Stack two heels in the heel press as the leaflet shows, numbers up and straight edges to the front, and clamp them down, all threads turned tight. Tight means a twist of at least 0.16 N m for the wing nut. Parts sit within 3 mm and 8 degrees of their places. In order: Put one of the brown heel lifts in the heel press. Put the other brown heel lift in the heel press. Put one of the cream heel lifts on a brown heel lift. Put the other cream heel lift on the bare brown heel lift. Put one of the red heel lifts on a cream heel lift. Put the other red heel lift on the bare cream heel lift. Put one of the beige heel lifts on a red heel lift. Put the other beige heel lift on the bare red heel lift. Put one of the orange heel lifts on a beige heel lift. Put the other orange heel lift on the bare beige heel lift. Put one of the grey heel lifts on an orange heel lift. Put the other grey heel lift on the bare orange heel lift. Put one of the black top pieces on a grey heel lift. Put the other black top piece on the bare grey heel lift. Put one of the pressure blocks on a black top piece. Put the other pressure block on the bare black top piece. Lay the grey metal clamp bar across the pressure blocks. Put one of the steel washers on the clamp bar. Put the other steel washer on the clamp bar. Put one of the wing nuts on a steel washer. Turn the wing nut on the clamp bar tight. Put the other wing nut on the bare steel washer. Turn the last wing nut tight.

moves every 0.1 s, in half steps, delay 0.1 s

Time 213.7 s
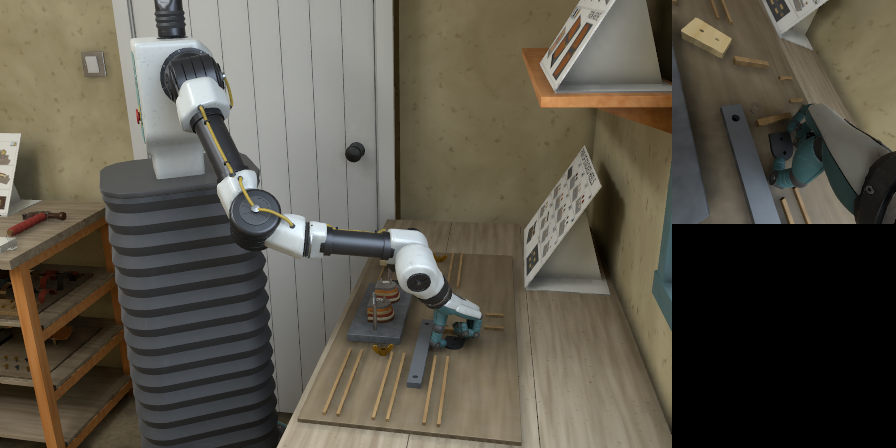C520 R554676549500600500587500549028t517518607i516578608m506544569r490540562l479539556e458604547

R499492502t499505499m500500497l500500498
R499488502m500500497r500501497l500500498
R499484502
R498480503m500501498l500501498
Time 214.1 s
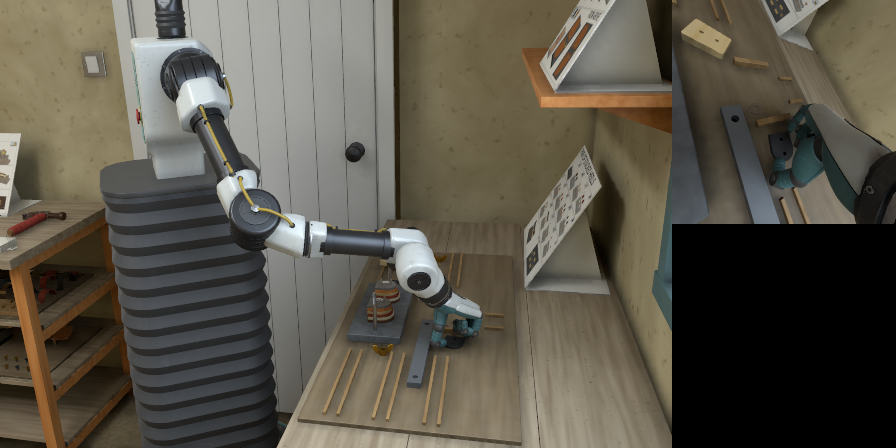C520 R554674549500600500587500549028t516517607i516577608m506544565r490541558l479540553e458604546

R498468503500498500500
R495454504500494500500m500501498r499501499
R485436511500480500500
R472426519500464500500
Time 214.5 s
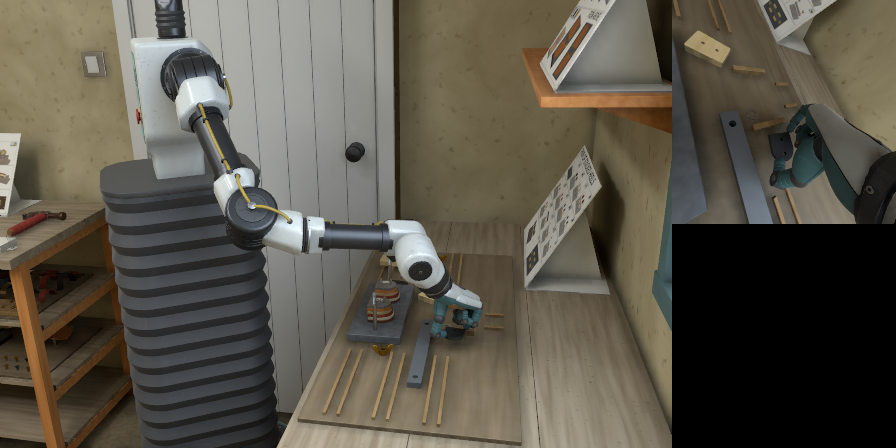C520 R554669549500600500586500550029t516517607i516577608m506545563r490541557l478541552e456602543

R458426529500446500500r500501499l500501499
R447440534500432503500
R442456538500424503500
R442470540502422501500
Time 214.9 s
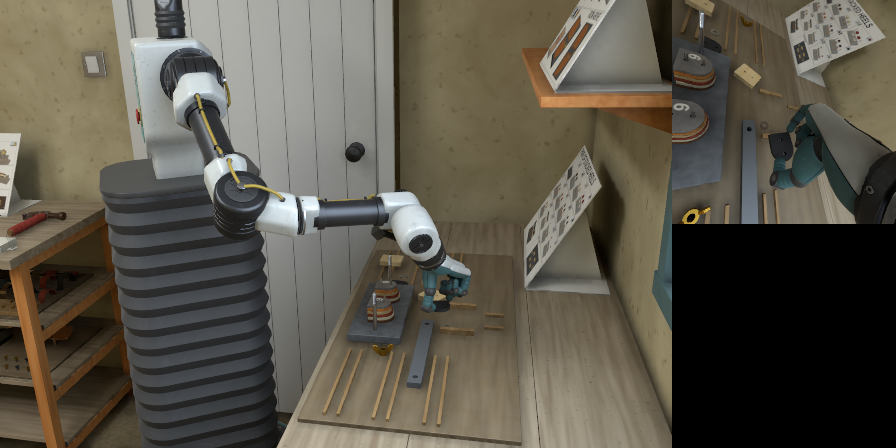C520 R546655554500600499563500577029t516517607i516577608m506545563r490542556l478542551e454591533

R442484540502424501500
R442490540502422501500
R441496539502422501500
R441500539502422501500
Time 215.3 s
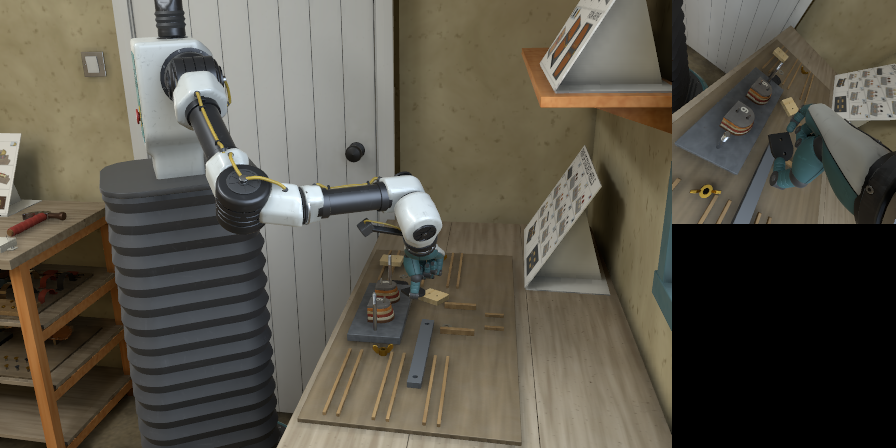C520 R534652562500600499513501599029t516517607i516577608m506545563r490542556l478542551e456590532

R445502537502426501500
R450502536500432500500
R457504531500444500500
R467506523500456503500
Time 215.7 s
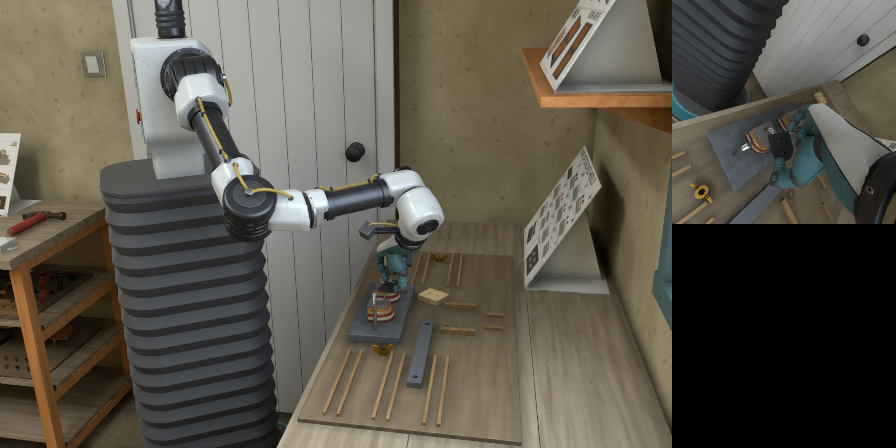C520 R523652569501600500460500592029t516517607i516577608m506545563r490542556l478542551e457596538

R476510517500468503500
R485514511500480500500
hold
R498502503500498500500
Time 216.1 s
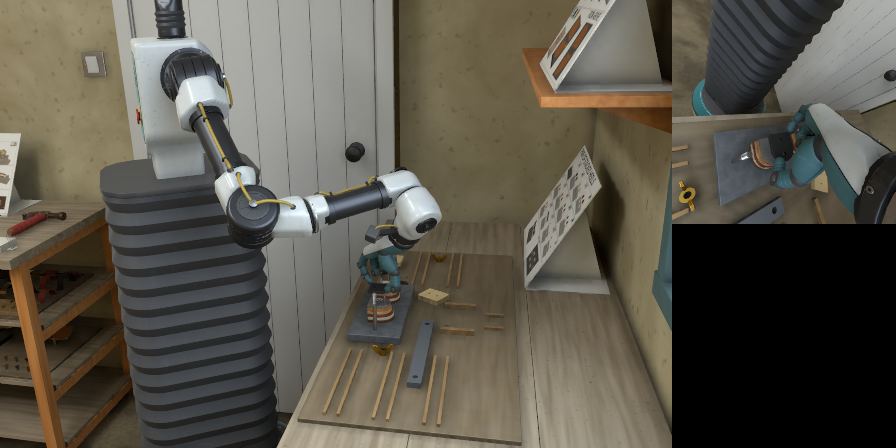C520 R517655573500600500439500579029t516517607i516577608m506545563r490542556l478542551e458602544

hold
hold
R499496502
hold
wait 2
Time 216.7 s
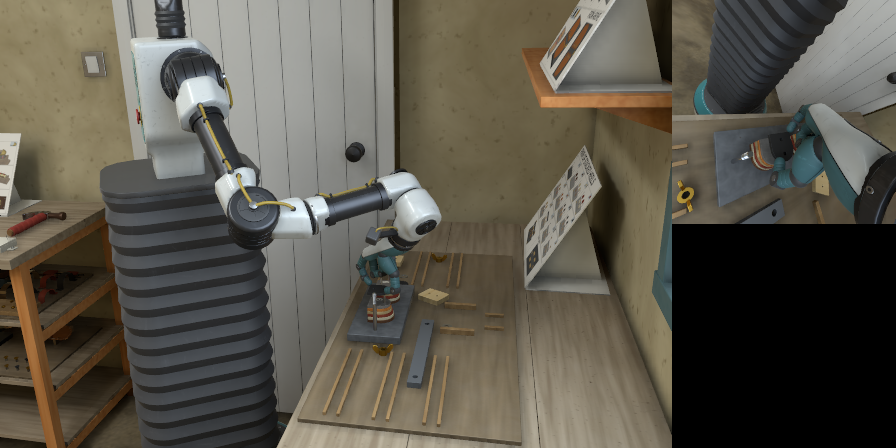C520 R517656573500600500438500579029t516517607i516577608m506545563r490542556l478542551e458602545

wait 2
R498500499
R498504499
R500506500
R499506502
R499506502t501506499r500501500
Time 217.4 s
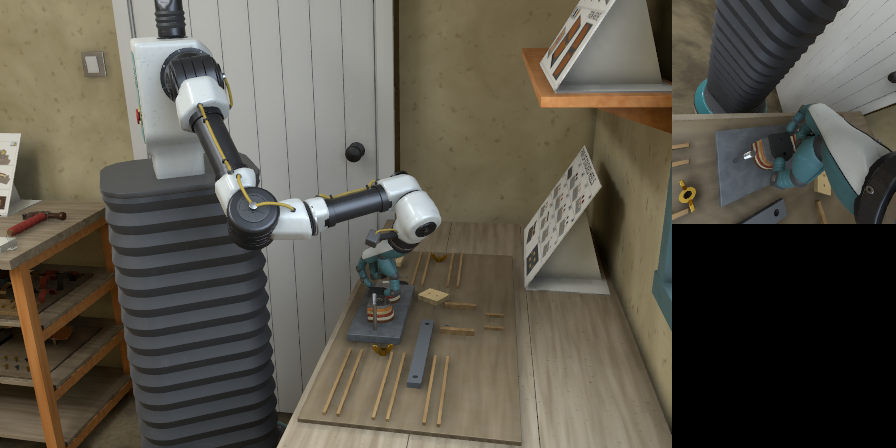C520 R517657572500600500438500579029t516517607i516577608m506545563r490542556l478542551e458603545

R499508502
R499508502
R499508502
R499506502
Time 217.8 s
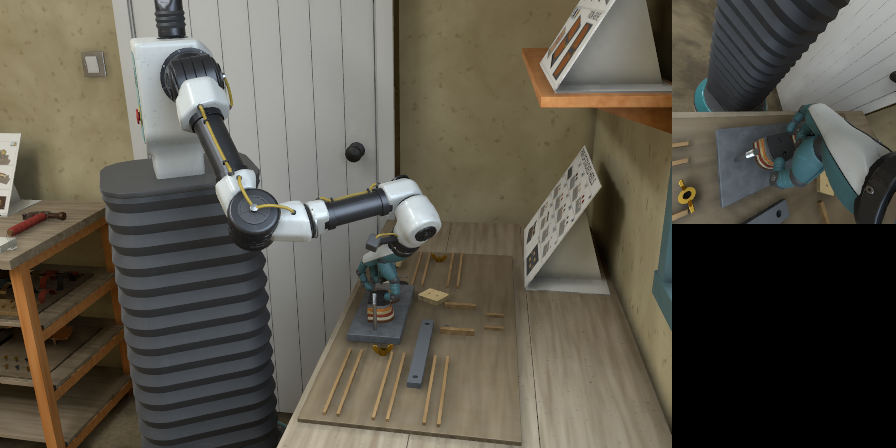C520 R517659572500600500438500579029t516517607i516577608m506545563r490543556l478542551e457604546

R499506502
R499504502
hold
hold
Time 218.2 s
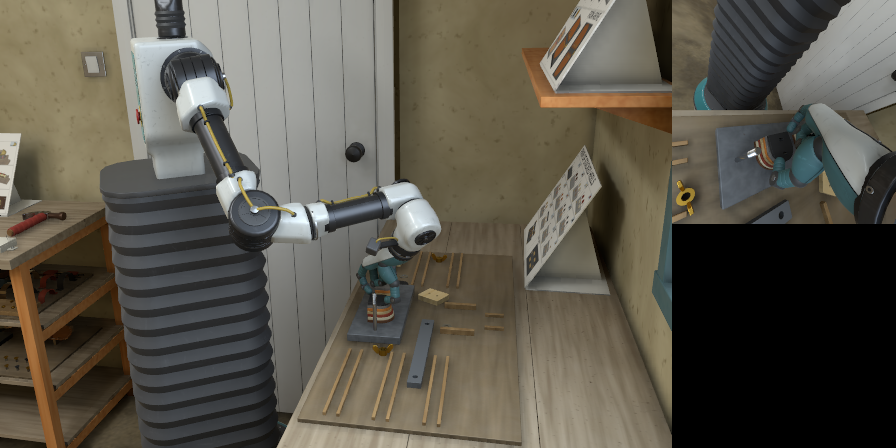C520 R517661572500600500438500579029t516517607i516577608m506545563r490543556l478542551e457605548

hold
Rt500503499i500497499
Rt500501500i500499500
Rt500498500i500502500
Rt499496502i499503502
Rm500500501r500499501l500500501
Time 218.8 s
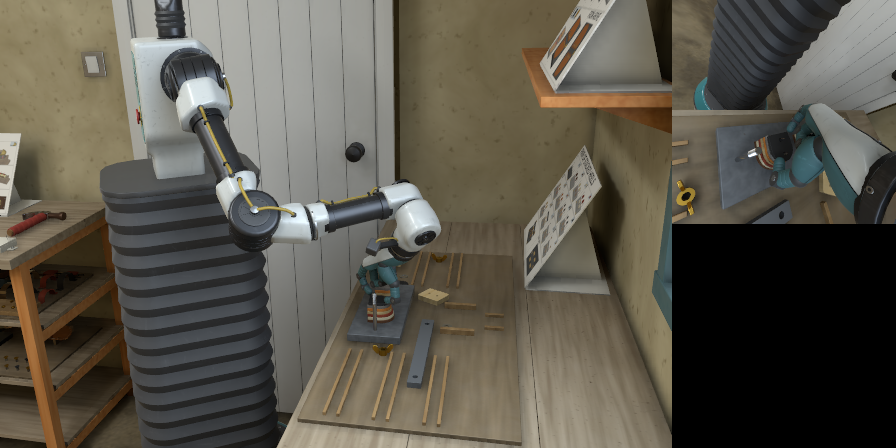C520 R517661572500600500438500579030t516516607i516578608m506545563r490543556l478542551e457605548

Ri500501501m500499505r500498503l500498504
R499496502m500499506r500497505l500499503
R499494502t500500499m500500506r500499506l500499504
R499488502m500500506
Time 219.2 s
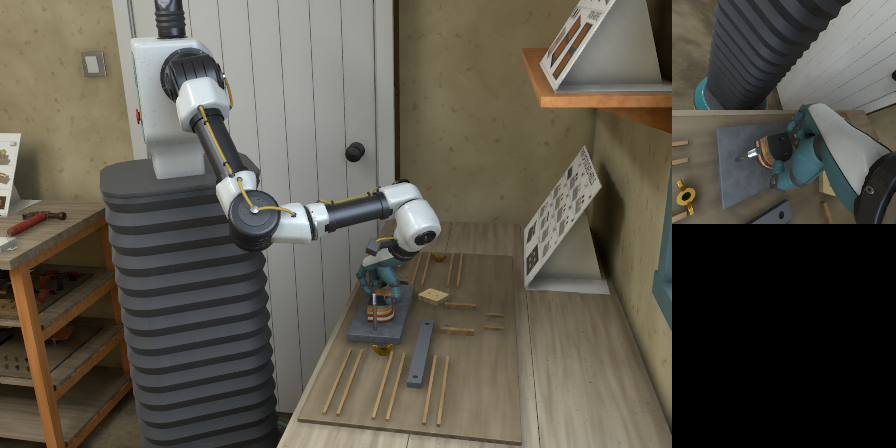C520 R517661572500600500438500579033t515513609i516580610m506544568r490541560l478541554e457605547

R499482502m500500505r500500504l501498504
R499472502r500500502
R499460502m500500502r500500502l501499503
R499462502r500500502
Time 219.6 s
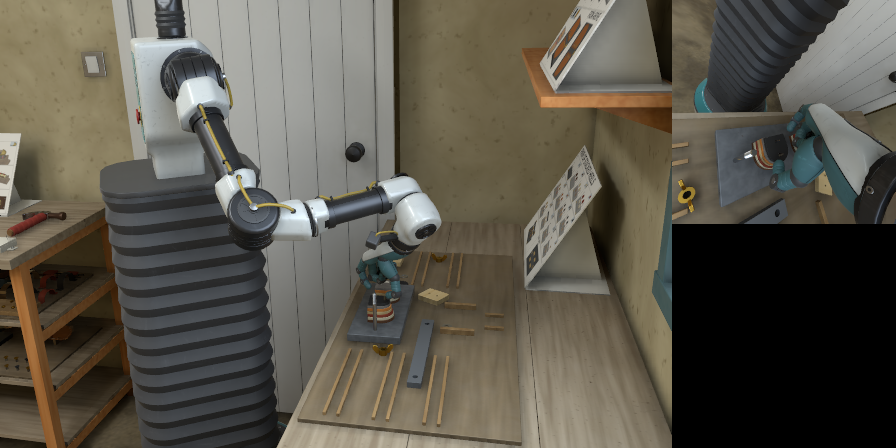C520 R517657572500600500438500579033t515514608i516580610m506544573r490541565l478539558e457603546

R499478502
hold
hold
hold
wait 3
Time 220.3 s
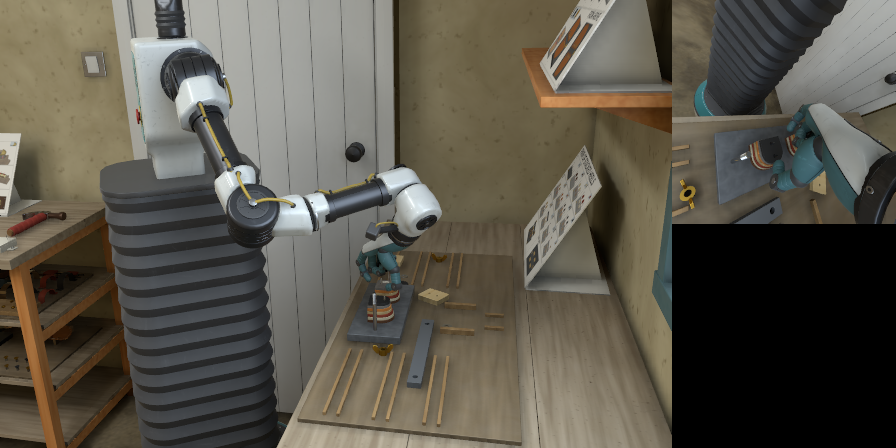C520 R517653572500600500438500579033t515514608i516580610m506544574r490541566l479539559e458601543

hold
B499499502
B496497508
B492493517
B488489526
B484485535
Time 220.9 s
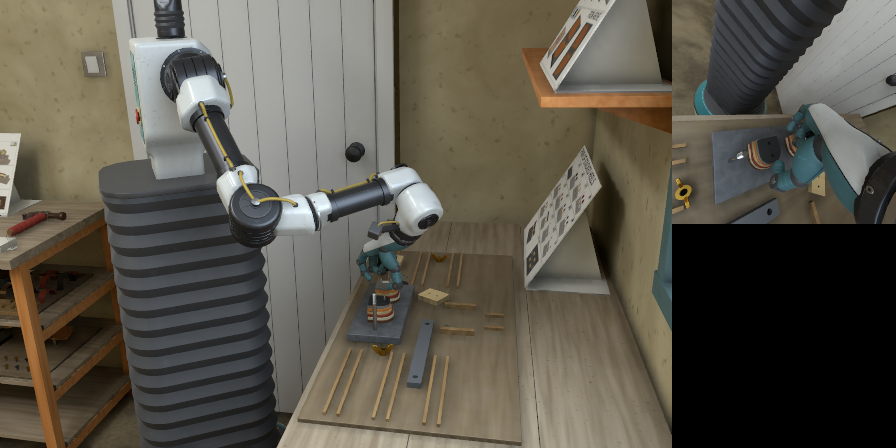C520 R518653574500600500436500577033t515514608i516580610m506544574r490541566l479539559e459601542

B480482543
B477479550
B475476556
B473473562
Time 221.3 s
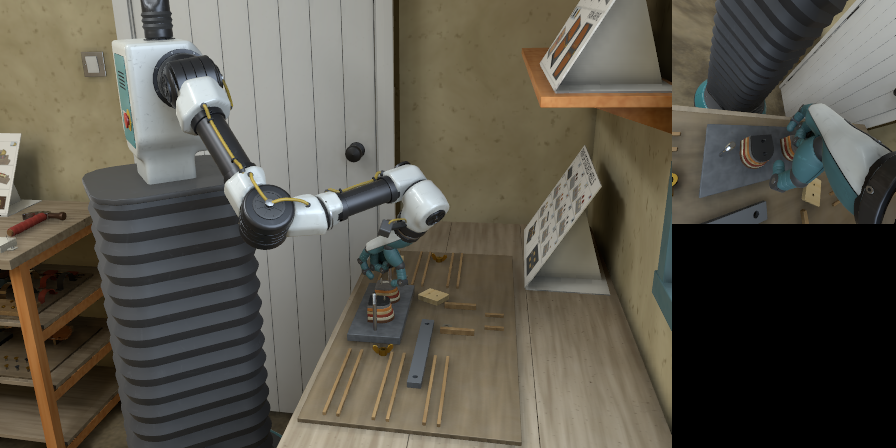C520 R520653578500600500426500567033t515514608i516580610m506544574r490541566l479539559e468601539

B471471566
B469470570
B468468573
B467468574
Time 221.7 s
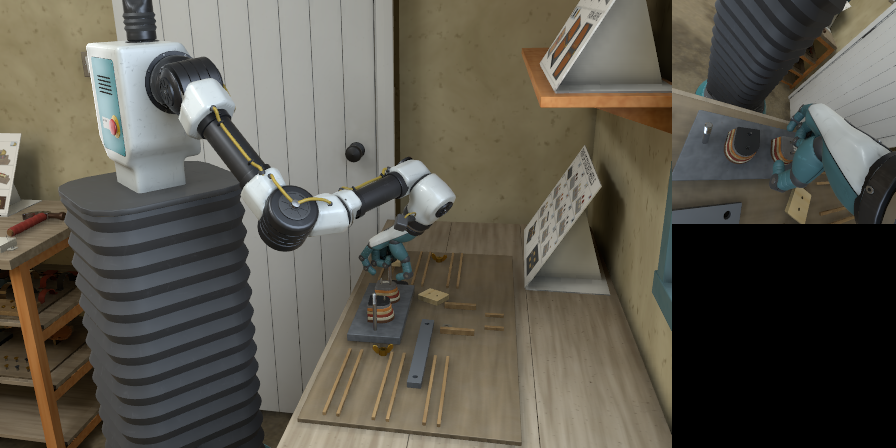C520 R522653585500600500414500551033t515514608i516580610m506544574r490541566l479539559e479601536

B467468573
B469469571
B470470569
B471471567
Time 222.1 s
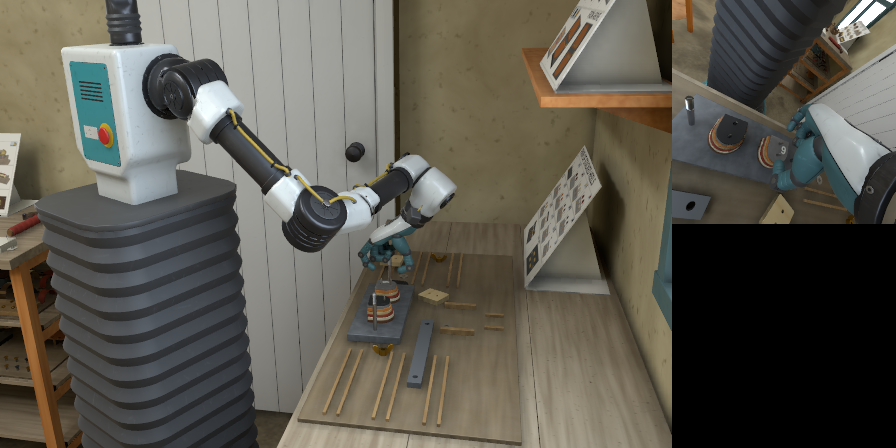C520 R523653592500600500406500534033t515514608i516580610m506544574r490541566l479539559e488601536

B473474562
B475476556
B478479549
B481482542
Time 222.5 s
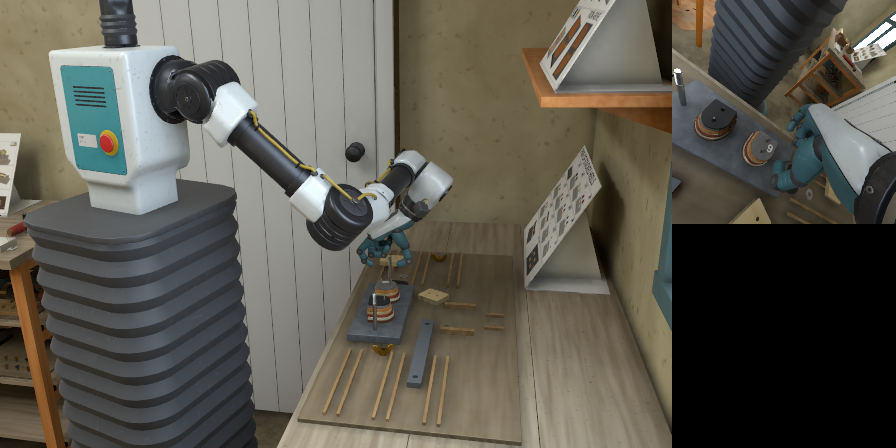C520 R522653599500600500401500516033t515514608i516580610m506544574r490541566l479539559e498601538

B484486535
R499498504498500499500 B488490526
B492493517
B496497508
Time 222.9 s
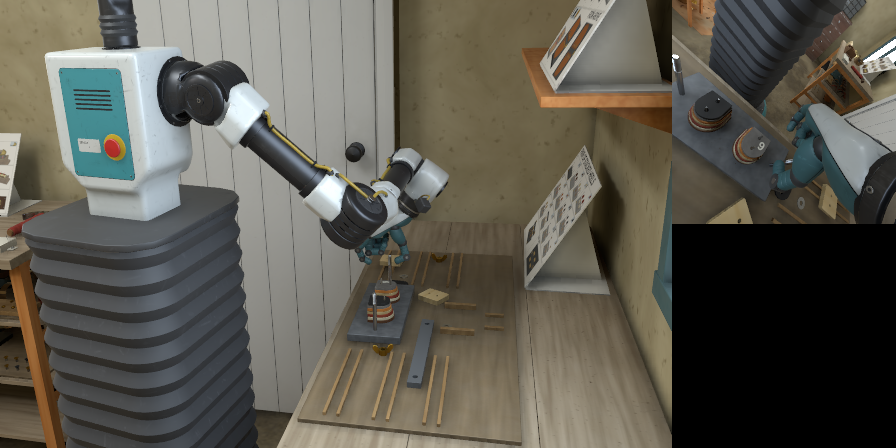C520 R521653603500600500400500504033t515514608i516580610m506544574r490541566l479539559e505601540

hold
hold
hold
hold
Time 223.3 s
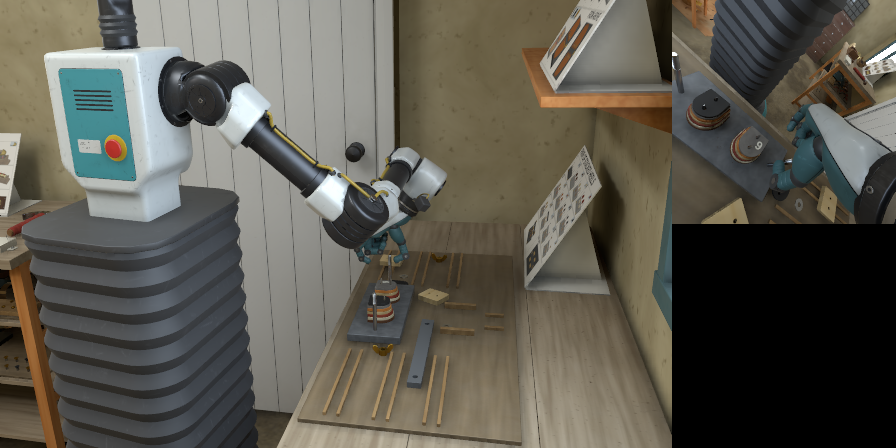C520 R521653604500600500400500503033t515514608i516580610m506544574r490541566l479539559e505601540

hold
R499478502t501510498i501491498
R501460506500502500500t502513498i501488498
R509464519500508500500
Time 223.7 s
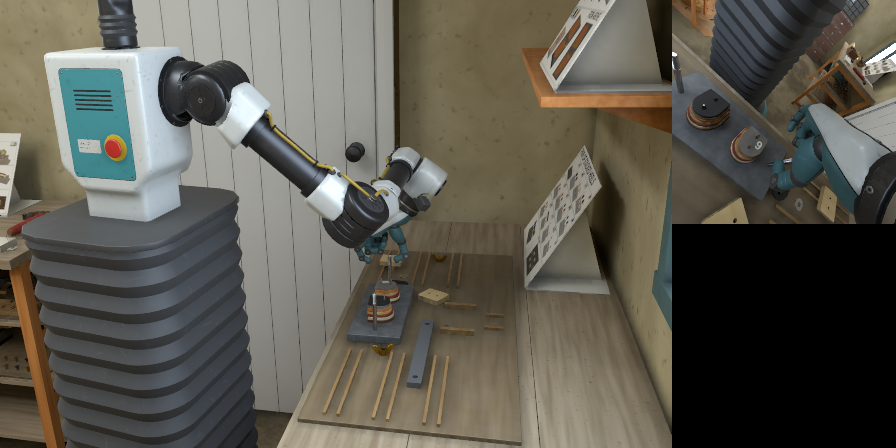C520 R521652604500600500400500503030t516516608i516578609m506544574r490541566l479539559e505601540

R518478534500514500500t501508499i501494499
R528490551500520500500i501495500
R534500560500524500500t500503500i500495500
R533520557500522500500t500497500i500498499
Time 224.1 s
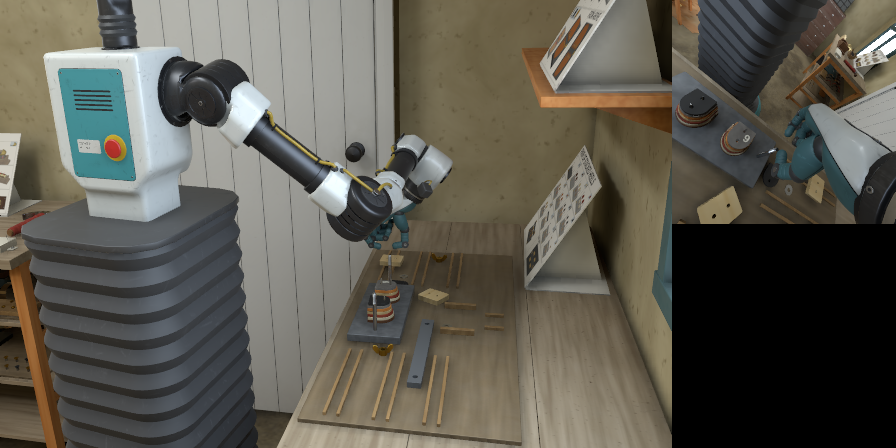C520 R525647611500600500401500513011t517529606i517566608m506544574r490541566l479539559e506600546

R527540548500520500500t500503498i501492497m500500498r500500498l500500499
R518558534501514498500t500502500i500499500m500499500r500499500l500500501
R511566520501508498500t500501500m500500501l500500501
R504558508501504498500t501505499i501496499m500500499r500500499l500500499
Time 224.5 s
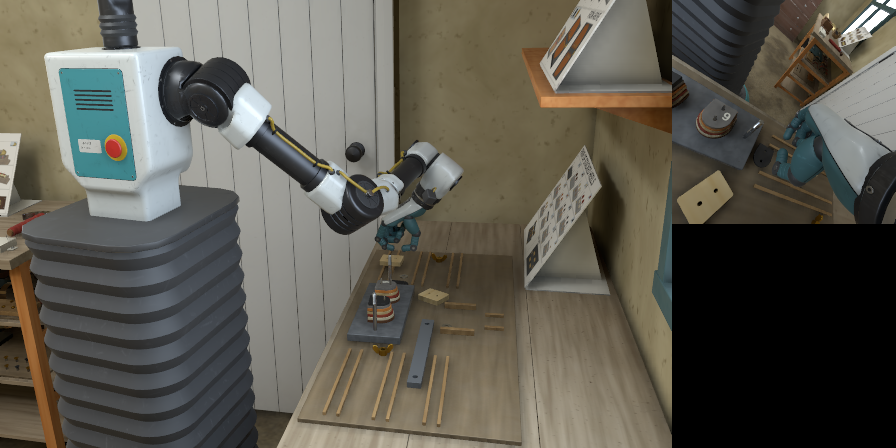C520 R532657622499600500404499528006t517531606i518561607m506543573r490540566l479539560e502603563

R500540503t500500501i500501501m500500501r500501500l501500500
R497520500t500500501
Ri499503501m500500501r500500501l500500501
hold
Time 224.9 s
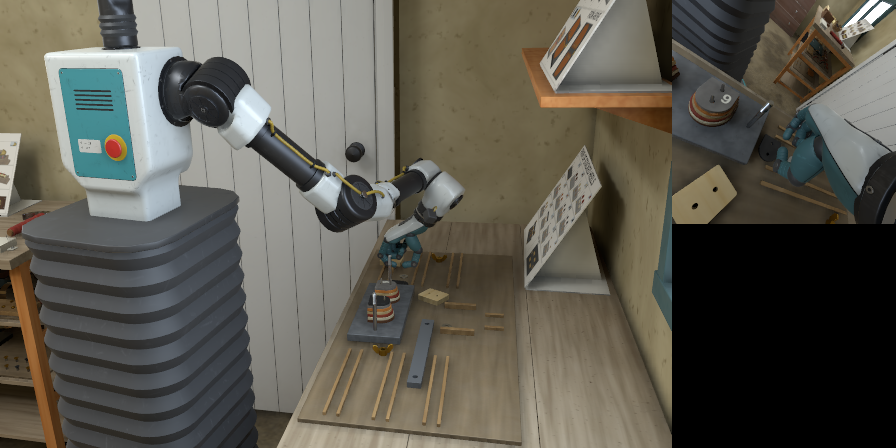C520 R532665623499600500404499529005t517532606i518561608m506543574r490540566l479539560e500604566

hold
hold
hold
R498496496
hold
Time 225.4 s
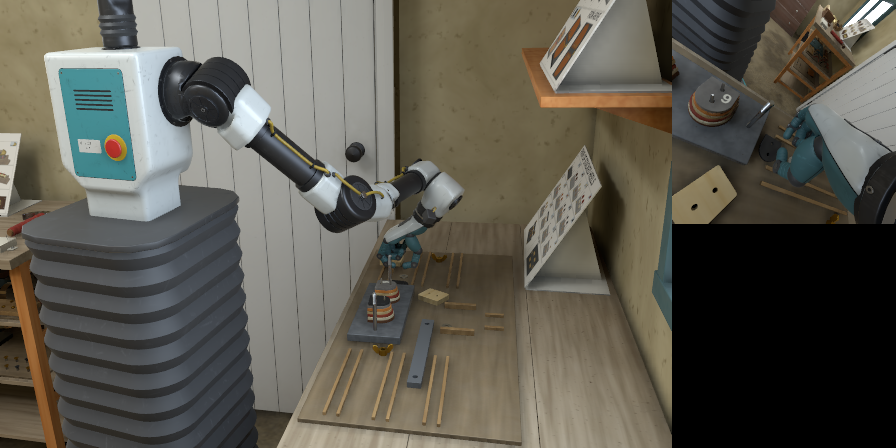C520 R532665623500600500404500529006t517532606i518562608m507543574r490540566l478539560e500604566

hold
hold
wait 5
R497518500
R496538502
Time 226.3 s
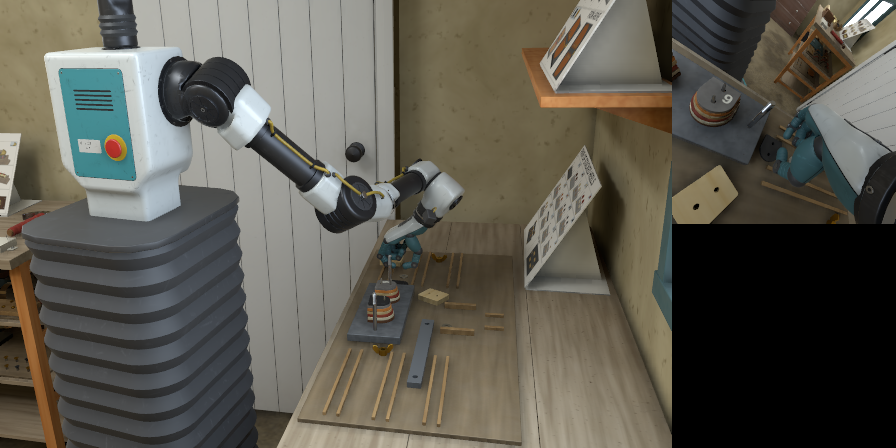C520 R532666622500600500404500529006t517531606i518562608m507543574r490540566l478539560e500604566

R496542502
R497532500
R497520498
R497510498
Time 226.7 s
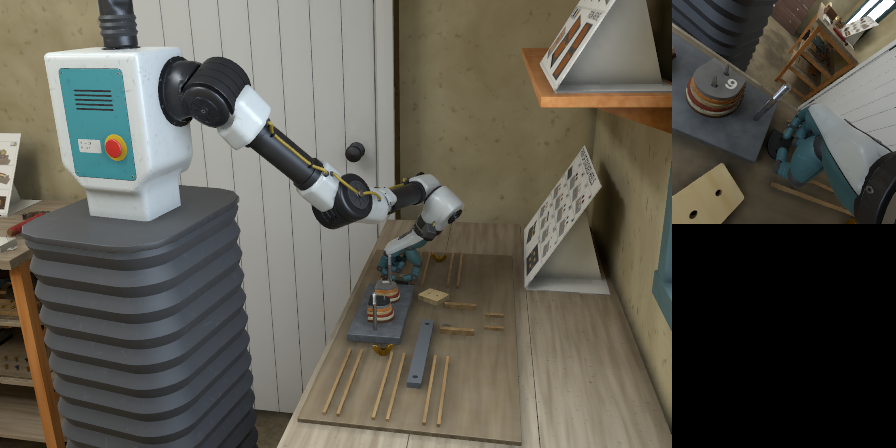C520 R532674623499600500404499529006t517531606i518562608m507543574r490540566l478539560e499604570

R498504499
R498502499
R496500499
R497500498
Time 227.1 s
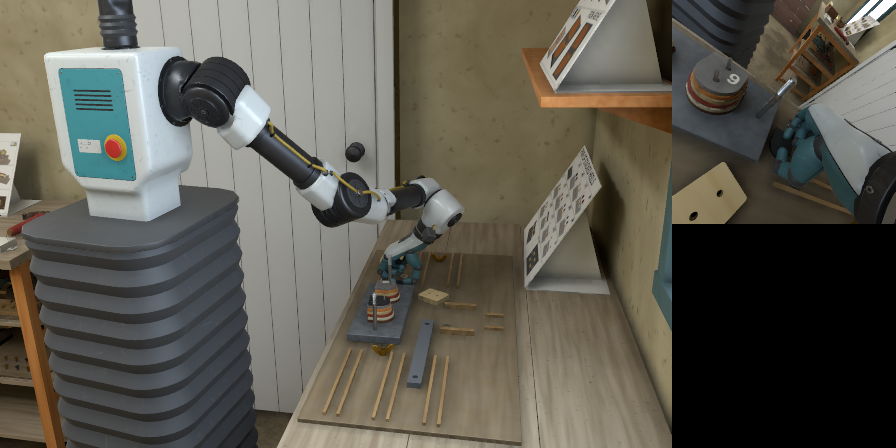C520 R532675623500600500404499529006t517532606i518562607m507543574r490540566l478539560e498604572

R496500492
R495500487i500501501
R494500484498500499500
R494500484
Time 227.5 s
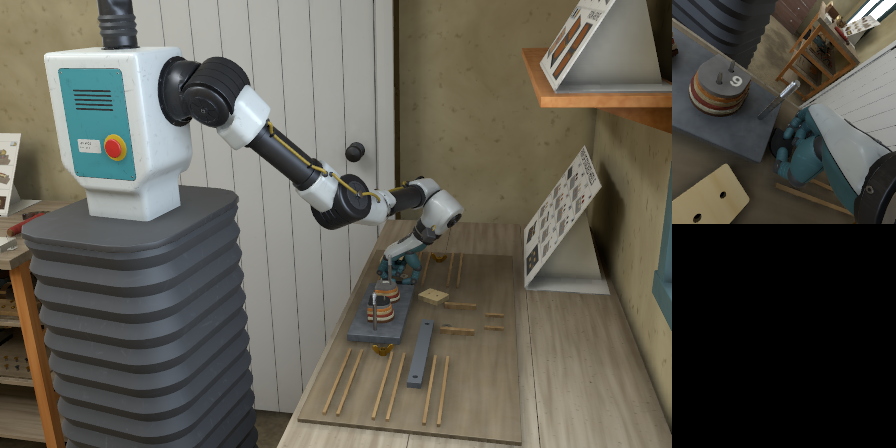C520 R532675621500600500404500529006t517532606i518562607m507543574r490540566l478539560e498605569

R495498489
R496494495t500499500i499502501
R497490498
R497484498
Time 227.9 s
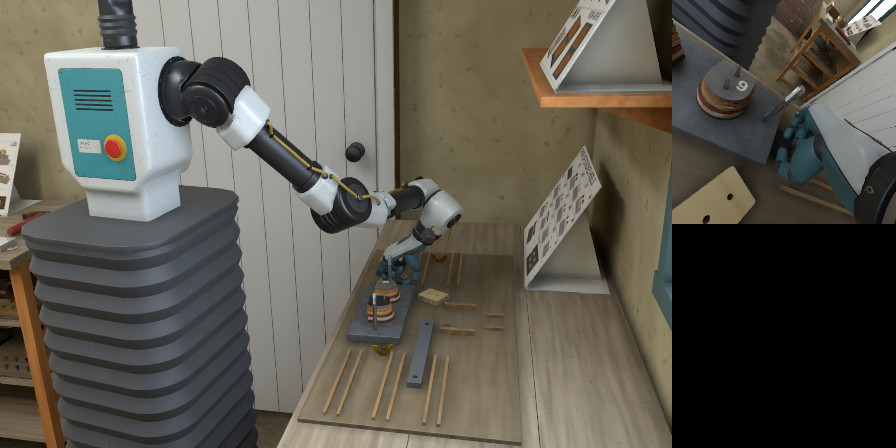C520 R532675620500600500404500529007t517531606i518563608m507543574r490540566l478539560e498605567

R497486498i500499500
hold
hold
hold
R497488500t499489501i498512499
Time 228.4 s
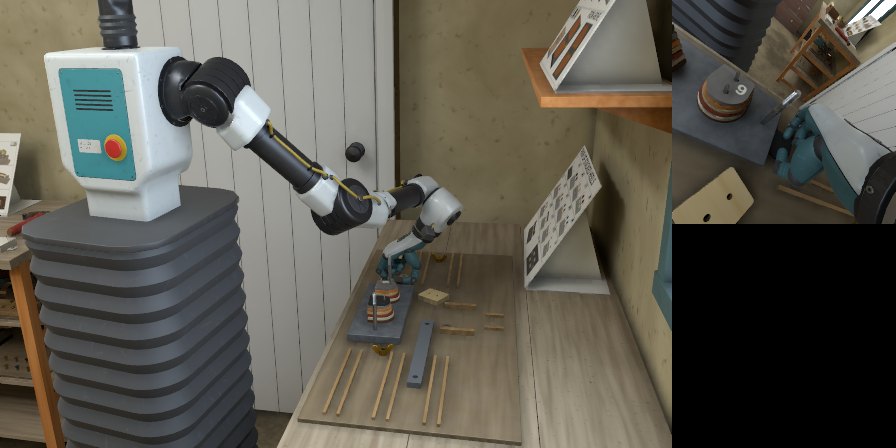C520 R532673620500600500404500529007t517531606i518563608m507543574r490540566l478539560e498605566

R496480499500498500500t498488501i498514499
R497480498
R497484498t499495500
Ri500501500
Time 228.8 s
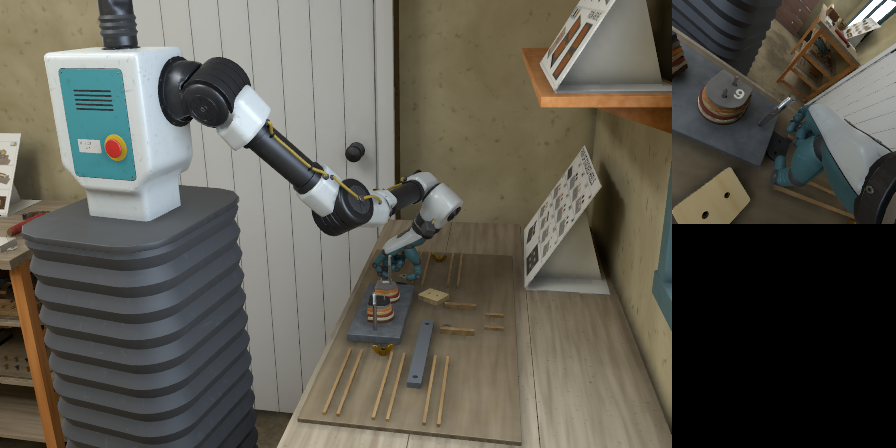C520 R531670620500600500404500528026t515519607i516577607m507543574r490540566l478539560e499605565

hold
Rt501499499
hold
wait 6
R498508499
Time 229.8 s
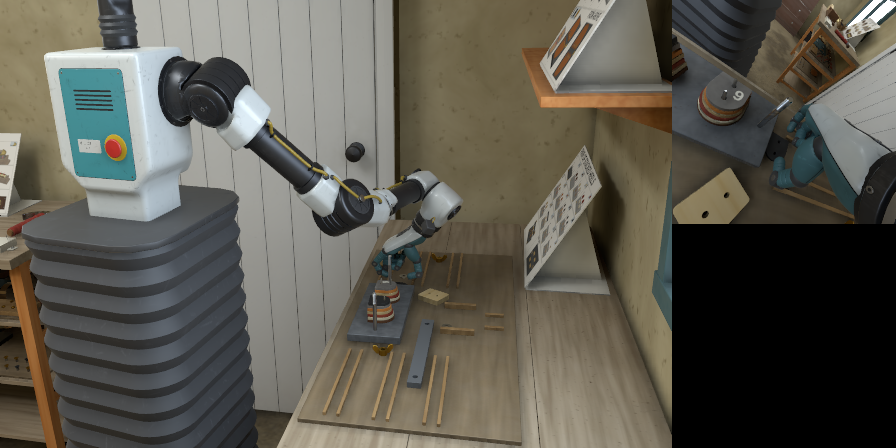C520 R531670620500600500404500528028t517517606i516577607m507543574r490540566l478539560e499605565

R498520499
R497522500
R497516500
R498508499
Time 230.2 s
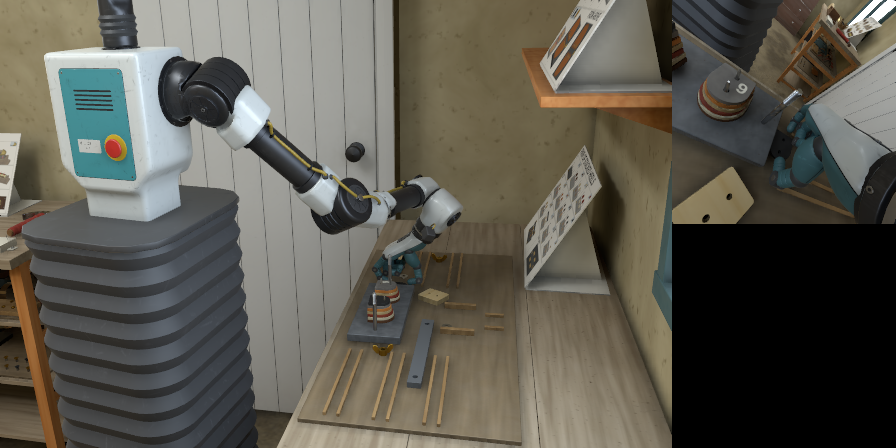C520 R531675620500600500404500528028t517517606i516577607m507543574r490540566l478539560e498605568

R498504499
hold
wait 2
Rt500505500i500495500
hold
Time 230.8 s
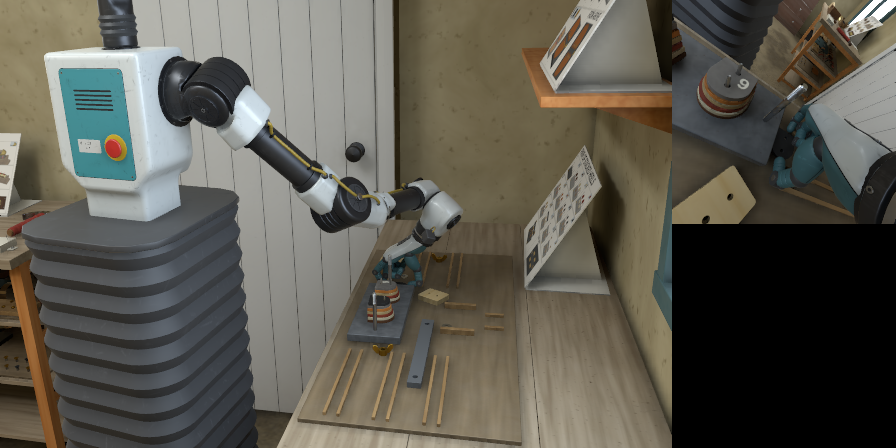C520 R532676620500600500404500528027t517517606i516576607m507543574r490540566l478539560e498605568

Ri500495500
Rt500500499i500499500
Rt500502499i501497499m500500498r500500498l500501498
Rt500503499m500500497r500500497l501500497
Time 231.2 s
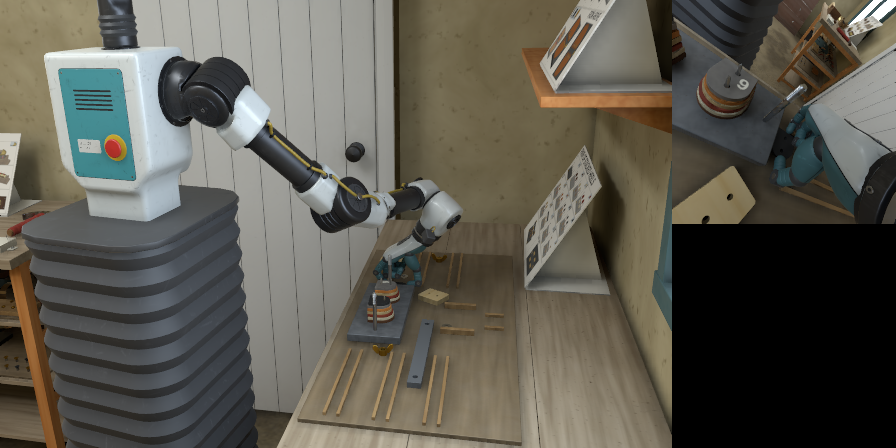C520 R532676620500600500404500528024t516519606i516574608m507543574r490540566l478539560e498605568

Ri500496499m500500497r500500497l501500497
Rt500504499i500495499m500500497r500500497l501501497
Rm500500497r500500497l501500497
Rm500500497r500500497l500500498
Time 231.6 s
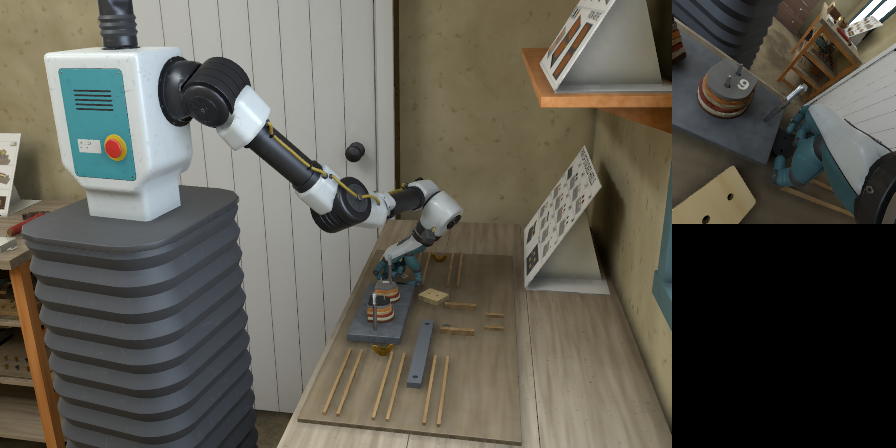C520 R532676620500600500404500528024t516520606i516574608m507543570r490540562l479540556e498605568

R497496498m500500497r500500497l500500498
hold
Rm500500497r500501497l500501498
hold
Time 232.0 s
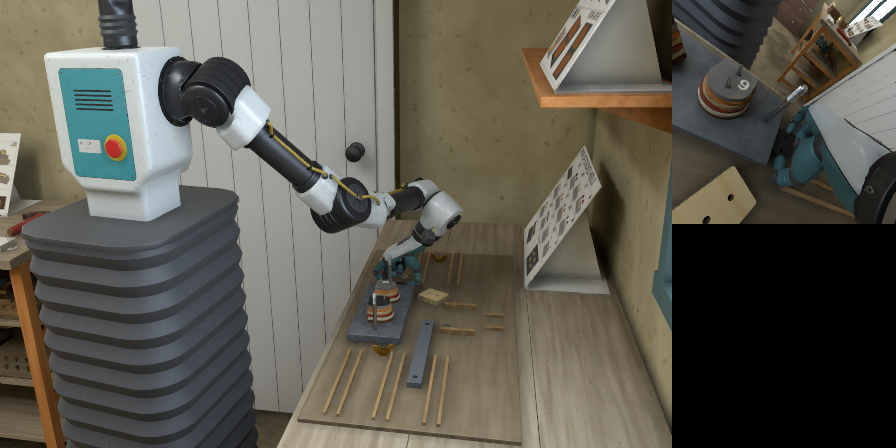C520 R531676620500600500404500528024t516519607i516574608m507543567r490540559l479540554e498605568

Rm500500497l500501498
R498494499m500501498r499501499
R498490499
R498486499
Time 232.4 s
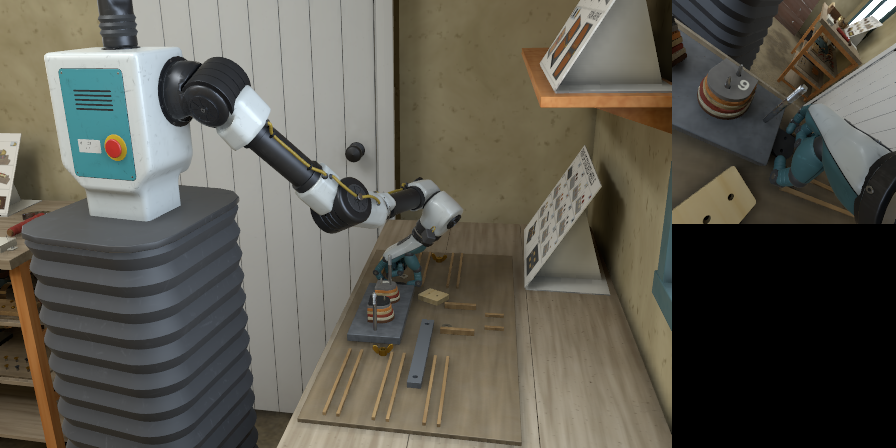C520 R532675620500600500404500528024t516520607i516574608m507544564r490541557l478541551e498605568

R497482498m500501499r500501499l500501499
R497474498
R496462499
R497444500
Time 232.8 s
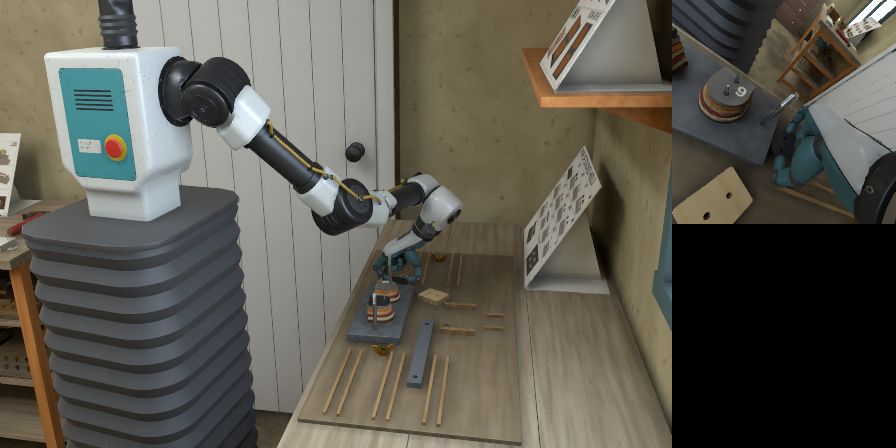C520 R532671620500600500404500528025t516520607i516574608m507545563r490542556l478542551e499605566

R497424498
R498410496
R496406492
R494422488
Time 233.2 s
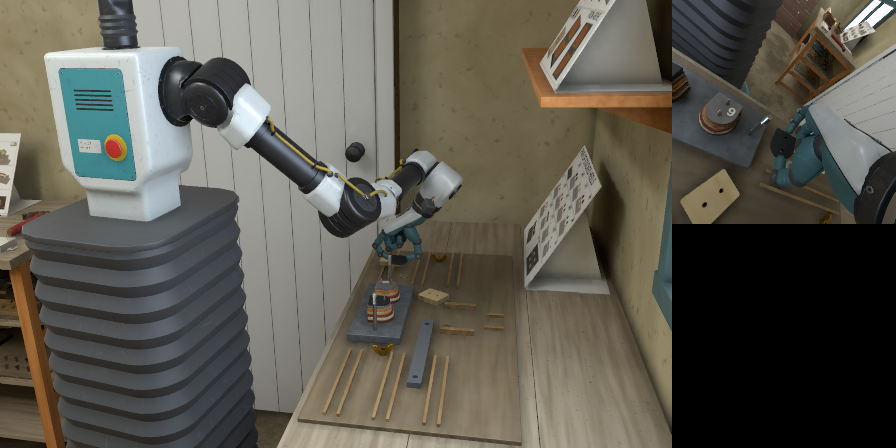C520 R531656619500600500404501528025t516520606i516574608m507545562r490542556l478542551e502604559

R491444481
R487470466502498501500
R480486445502496501500
R473498427500496500500
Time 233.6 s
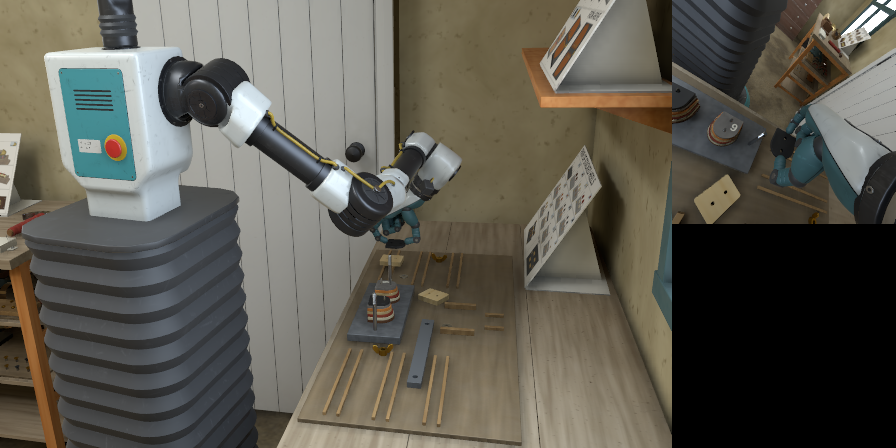C520 R530646614500600500404500527025t516520606i516574608m507545562r490542556l478542551e507599549

R470504418500494500500
R471516423
R475532441499496502500
R485540462
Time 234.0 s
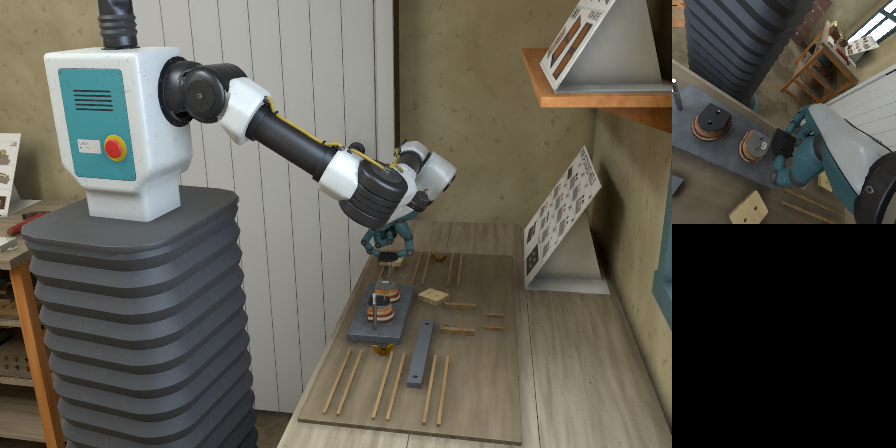C520 R524649598501600500403501524025t516520606i516574608m507545562r490542556l478542551e513588528

R491536484
R498524496
R497510500
hold
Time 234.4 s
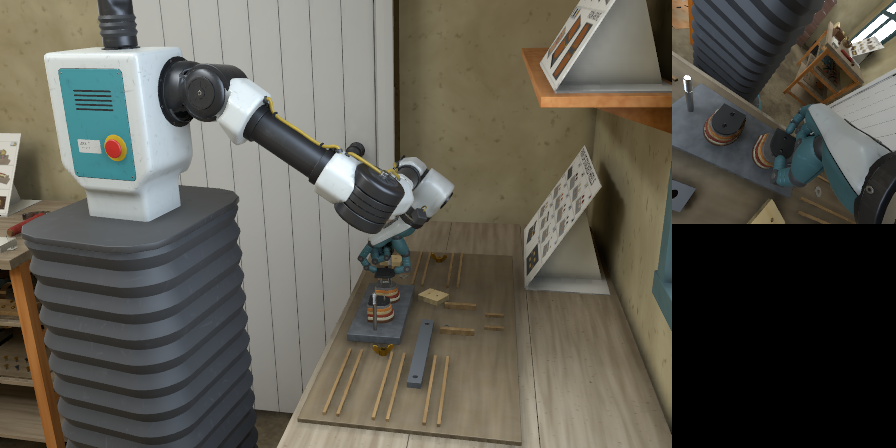C520 R522656594500600500403500523025t516520606i516574608m507545562r490542556l478542551e511589525

hold
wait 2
R499498502
R498498503
hold
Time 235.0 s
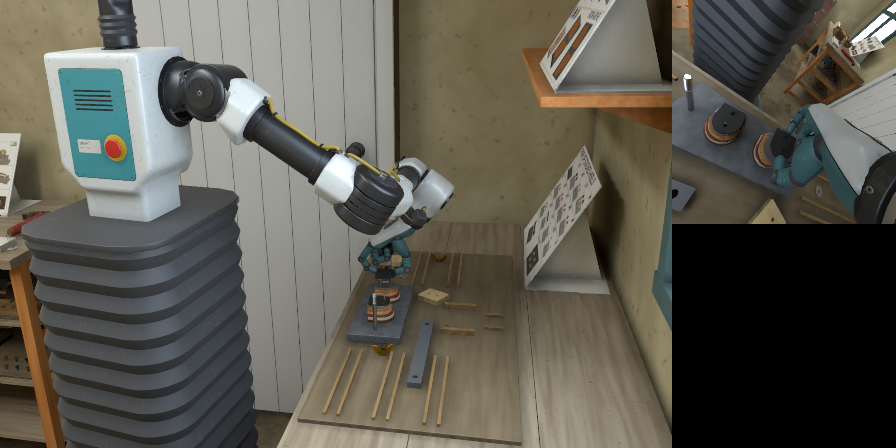C520 R522656594500600500403500523025t516520606i516574608m507545562r490542556l478542551e510589525

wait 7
R500498500
hold
R500500500
R498504499
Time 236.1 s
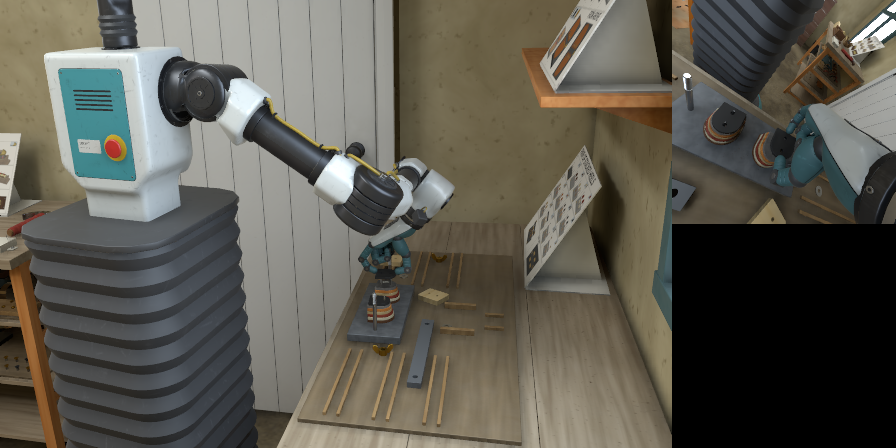C520 R523656594500600500403500523025t516520606i516574608m507545562r490542556l478542551e510590525

R497508500
R497508500
R499506502
R500508500
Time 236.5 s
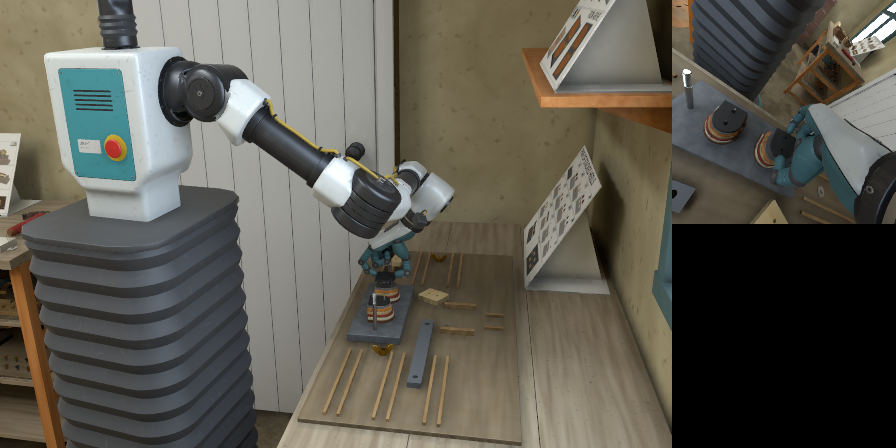C520 R523658594500600500403500523025t516520606i516574608m507545562r490542556l478542551e509591526

R499508502
R497506500
R497506500
R497506500
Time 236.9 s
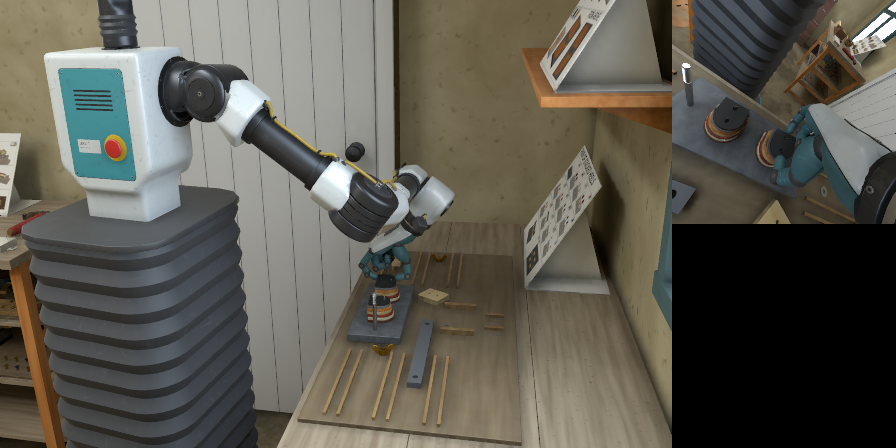C520 R523660594500600500403500523025t516520606i516574608m507545562r490542556l478542551e508593526

hold
hold
hold
Rt500502500i500497499
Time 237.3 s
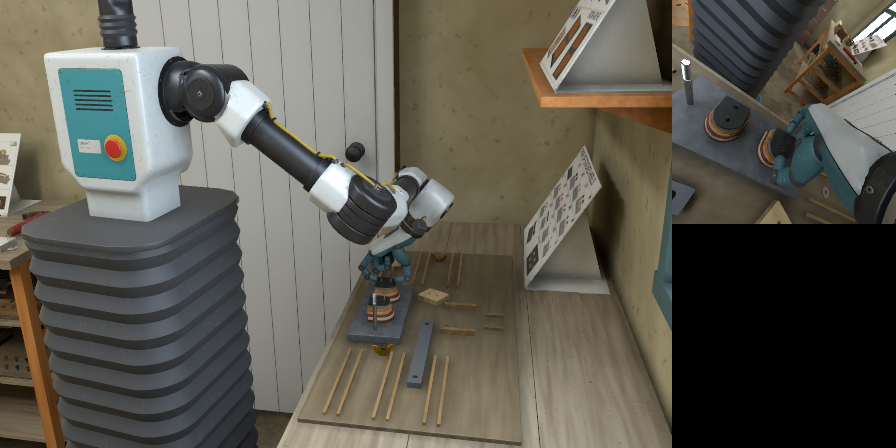C520 R523661594500600500403500523025t516520606i516574608m507545562r490542556l478542551e507594527

R500496500t499500500i500499500
Rt498498500i500502500
Rt499495502i499505500
Rt500492507i499511508m500499503r500499502l500499501
